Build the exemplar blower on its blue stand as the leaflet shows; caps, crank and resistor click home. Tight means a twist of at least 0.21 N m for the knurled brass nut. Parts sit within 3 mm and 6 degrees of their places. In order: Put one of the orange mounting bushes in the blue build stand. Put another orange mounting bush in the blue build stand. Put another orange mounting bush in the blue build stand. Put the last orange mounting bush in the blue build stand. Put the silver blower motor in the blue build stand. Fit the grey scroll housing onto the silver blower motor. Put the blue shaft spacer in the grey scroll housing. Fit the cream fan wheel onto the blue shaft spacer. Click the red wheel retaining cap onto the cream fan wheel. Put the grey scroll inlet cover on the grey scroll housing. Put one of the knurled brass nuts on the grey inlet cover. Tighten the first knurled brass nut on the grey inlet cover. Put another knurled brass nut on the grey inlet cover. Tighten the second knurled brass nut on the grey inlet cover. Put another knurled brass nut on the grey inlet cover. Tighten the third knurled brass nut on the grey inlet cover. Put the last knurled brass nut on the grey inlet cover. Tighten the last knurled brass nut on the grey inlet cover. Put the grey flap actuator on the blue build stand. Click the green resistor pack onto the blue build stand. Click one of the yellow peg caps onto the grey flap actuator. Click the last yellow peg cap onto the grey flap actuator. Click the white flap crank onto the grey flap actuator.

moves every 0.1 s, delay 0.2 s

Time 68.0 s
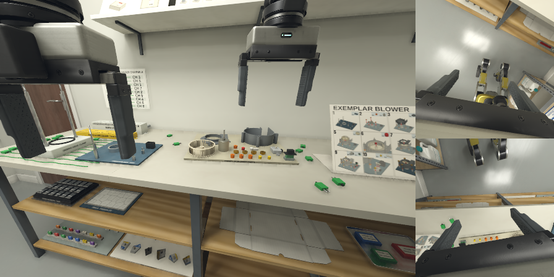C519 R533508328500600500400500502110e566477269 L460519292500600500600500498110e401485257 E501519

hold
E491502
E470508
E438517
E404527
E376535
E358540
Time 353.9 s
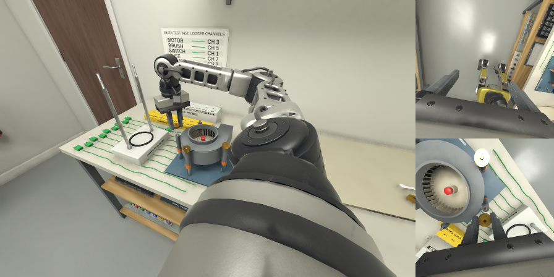C538 R470580371500600500419500441026e539536353 L425514217500600500540500592110e434479148 E434538

R500505498
R500505500500499500500
R500505500
R500508500
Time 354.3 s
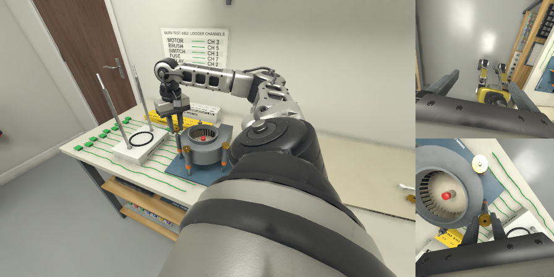C538 R470582368500600500419500441026e540535353 L425514217500600500540500592110e434479148 E434538

R500512500
R500509500
hold
hold
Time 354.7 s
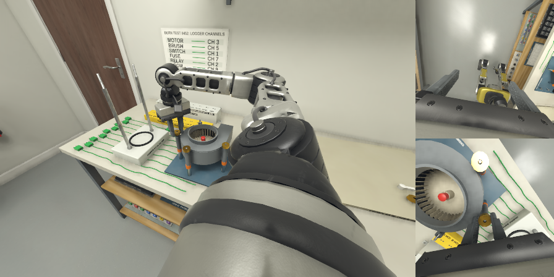C538 R470585368500600500420500440026e540536353 L425514217500600500540500592110e434479149 E434538

R500503500500513500500
R500503500500528500500
R500503500500543500500
R500503500499552500500
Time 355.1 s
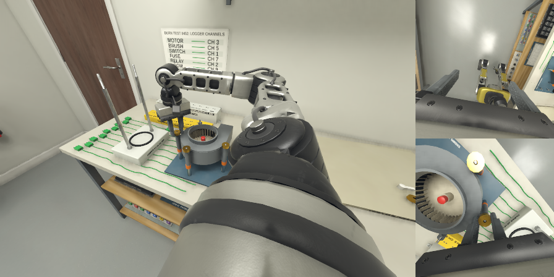C538 R470585368500600500413500451026e540536353 L425514217500600500540500592110e434479149 E434538

R500502500499557500500
R500502500500558500500
R500502500500558500500
R500502500499558500500
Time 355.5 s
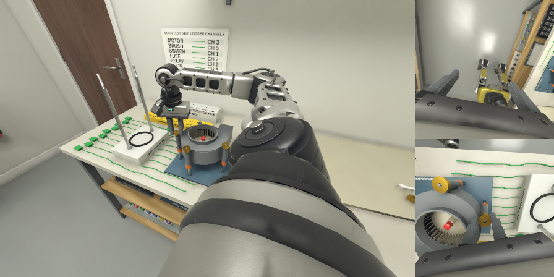C538 R470585368500600500403500523026e540536353 L425514217500600500540500592110e434479149 E434538

R500502500499558500500
R500502500500558500500
R500502500500558500500
R500502500500558500500
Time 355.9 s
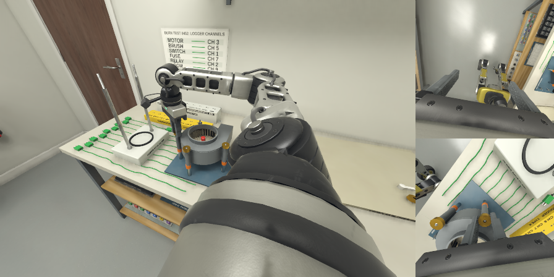C538 R470585368500600500452500588026e540536353 L425514217500600500540500592110e434479149 E434538

R500502500500558500500
R500502500499558500500
R500502500499558500500
R500502500500558500500
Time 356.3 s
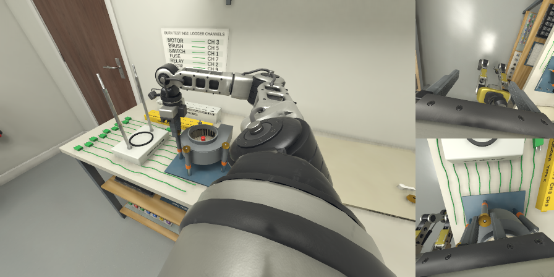C538 R470585369500600500533500595026e540536353 L425514217500600500540500592110e434479148 E434538

R500502500499558500500
R500502500499559500500
R500502500499559500500
R500502500500558500500
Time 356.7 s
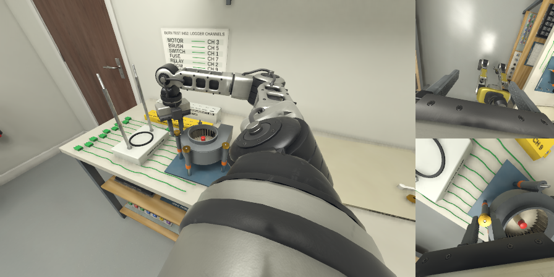C538 R470585369499600500592500539026e540536353 L425514217500600500540500592110e434479149 E434538

R500502500500558500500
R500502500499558500500
R500502500499558500500
R500502500500558500500
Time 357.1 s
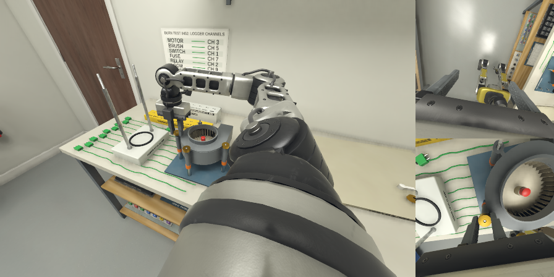C538 R470585369500600501594501467026e540536353 L425514217500600500540500592110e434479149 E434538

R500502500500558500500
R500502500499554500500e500498501
R500502500499535500500
R500502500500514500500
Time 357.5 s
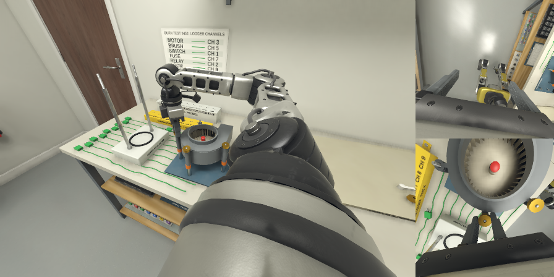C538 R470585369500600500539500408026e540537353 L425514217500600500540500592110e434479149 E434538

hold
hold
R500502500500482500510
R500502500500463500509
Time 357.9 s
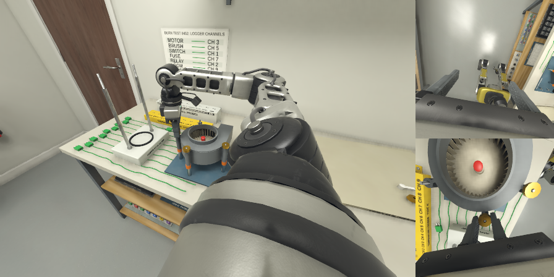C538 R470586369500600500509500400026e540536353 L425514217500600500540500592110e434479149 E434538

R499501500500450500500
R499499500500445500500
R500499500500443500500
R500500501500443500500
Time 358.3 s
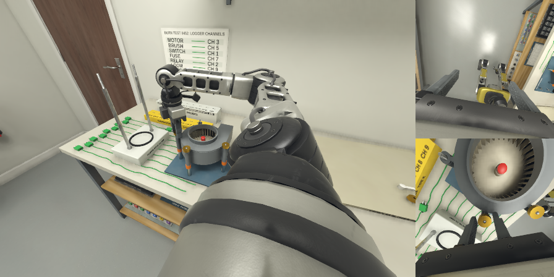C538 R470586368500600500551500414035e540536352 L425514217500600500540500592110e434479148 E434538

R500500501501443500500
R500500500501443500500
R500500500500443500500
R500500500500442500500
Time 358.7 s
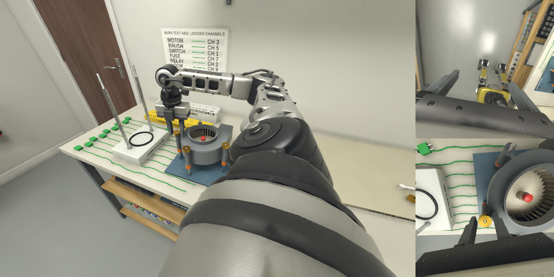C538 R470586369500600500598500480035e540536352 L425514217500600500540500592110e434479148 E434538

R500500500500442500500
R500500500500443500500
R500500500500443500500
R500500500500443500500
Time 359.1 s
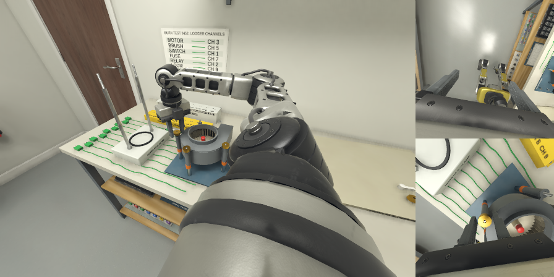C538 R470586369500600500580500560035e540537352 L425514217500600500540500592110e434479148 E434538

R500500500500442500500
R500500500500442500500
R500500500500443500500
R500500499500443500500e501497501
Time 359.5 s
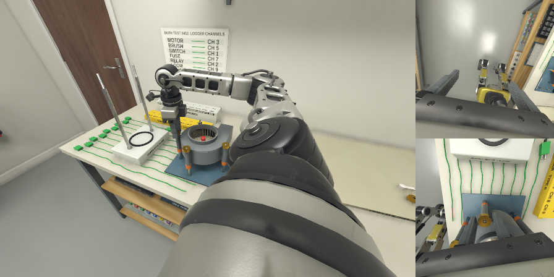C538 R470586369500600500499500600035e540537353 L425514217500600500540500592110e434479148 E434538

R500500499500443500500
R500500500500443500500
R500500500500442500500
R500500500500442500500
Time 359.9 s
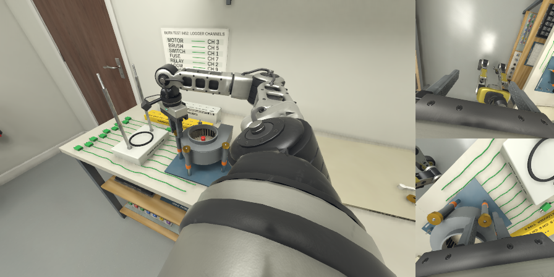C538 R470586368500600500433500574035e540536353 L425514217500600500540500592110e434479148 E434538

R500500500500443500500
R500500500500443500500
R500500500500443500500
R500500500500442500500
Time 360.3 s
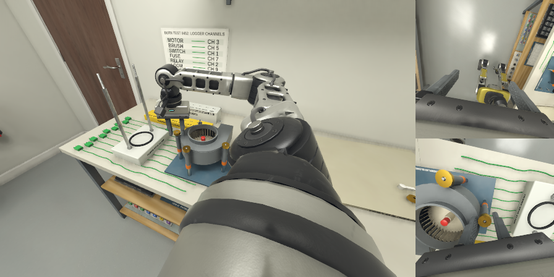C538 R470586368500600500400500499035e540536353 L425514217500600500540500592110e434479148 E434538

R500500500500442500500
R500500501500447500500
R500500501500466500500
hold
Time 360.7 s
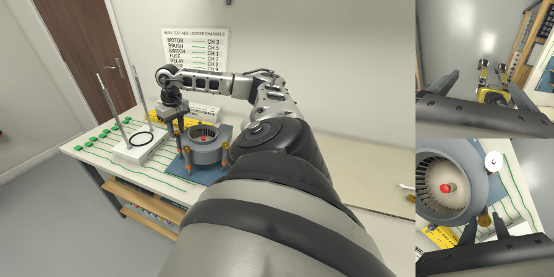C538 R470586368500600500442500419035e540536352 L425514217500600500540500592110e434479148 E434538

R500500499500498500500
hold
R500500500500503500465
R500500500500519500500
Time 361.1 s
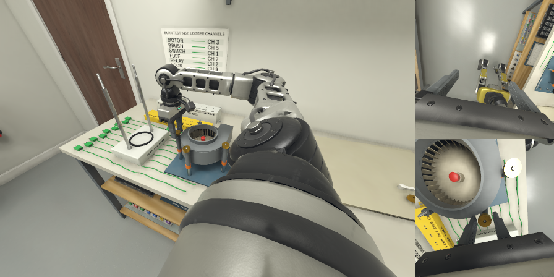C538 R470586368500600500459500409035e540536352 L425514217500600500540500592110e434479148 E434538

R500500500500536500500
R500500500500548500500
R500500500500554500500
R500500500500557500500
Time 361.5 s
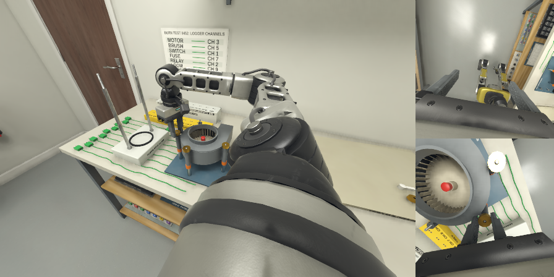C538 R470586368500600500437500422027e540536352 L425514217500600500540500592110e434479148 E434538

R500500500500558500500
R500500500499558500500
R500500500499557500500
R500500500500557500500
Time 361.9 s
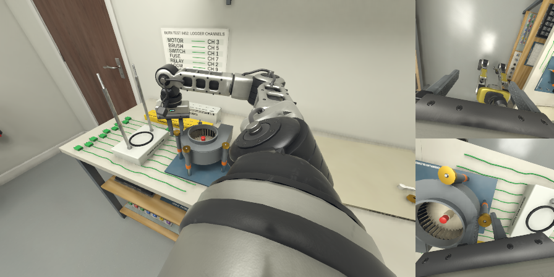C538 R470586368500600500400500492027e540536352 L425514217500600500540500592110e434479148 E434538

R500500500500558500500
R500500500500558500500e501497501
R500500500500557500500
R500500500500557500500
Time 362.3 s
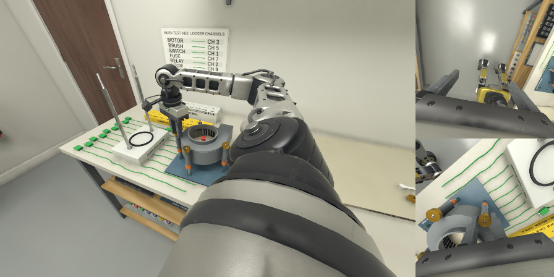C538 R470586368500600500435500576027e540537352 L425514217500600500540500592110e434479148 E434538

R500500500500558500500
R500500500500558500500
R500500500500557500500
R500500500500557500500
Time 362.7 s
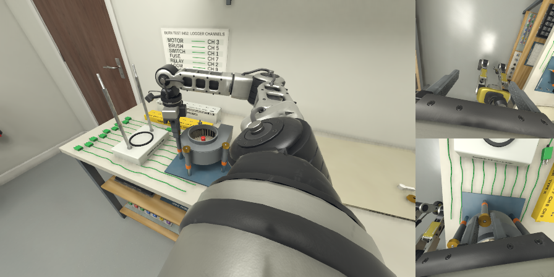C538 R470586368500600500503500600027e540536352 L425514217500600500540500592110e434479148 E434538

R500500500500558500500
R500500500500558500500
R500500500500557500500
R500500500500557500500
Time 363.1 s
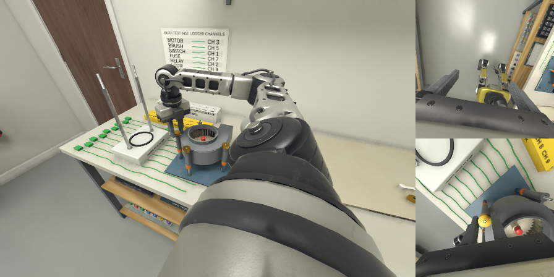C538 R470586368500600500583500556027e540536352 L425514217500600500540500592110e434479148 E434538

R500500500500558500500
R500500500500558500500
R500500500500557500500
R500500500500557500500
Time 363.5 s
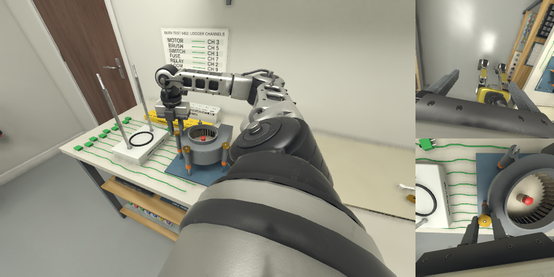C538 R470586368500600500599500487027e540537353 L425514217500600500540500592110e434479148 E434538

R500500500500558500500
R500500500500558500500
R500500500500553500500
R500500500500534500500
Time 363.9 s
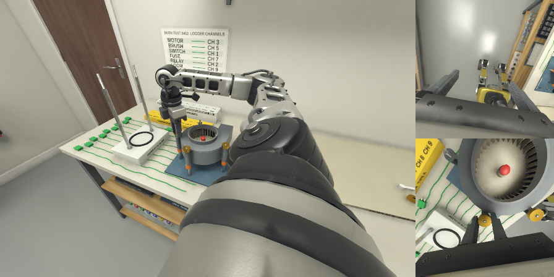C538 R470586368500600500557500418027e540537353 L425514217500600500540500592110e434479148 E434538

hold
R500499500500502500500
hold
R500499500500497500510
